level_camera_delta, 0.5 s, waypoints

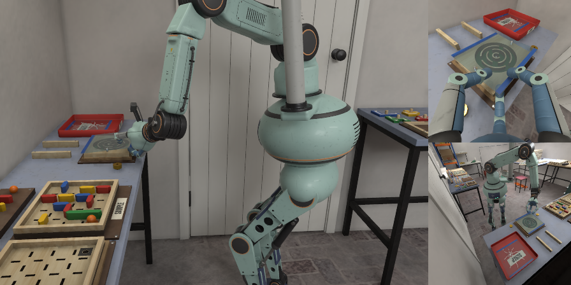R -269 399 1091, -61 44 66, 79 36 50, 31, tips 0 -24 147, 21 11 146, -19 11 145. Base. Camera 457, 1 34 94, 100 -2 0

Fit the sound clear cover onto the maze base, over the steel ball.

R513511504488505503506t500500500i500500500m493503503 B500500500
